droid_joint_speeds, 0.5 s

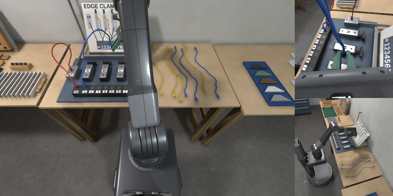R joints -9 49 60 45 85 -108, 609 201 1024, -24 68 -69, 95 31 -3, 12. Torso joints 483. Base. Head 0 55. Camera -95 0 1514, 57 0 -82, 0 -100 0

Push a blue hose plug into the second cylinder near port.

[-0.16, 0.13, 0.31, 0.37, -0.24, -0.40, 1.00, 0.000, 0.000, 0.000, 0.000, 0.00, 0.00]
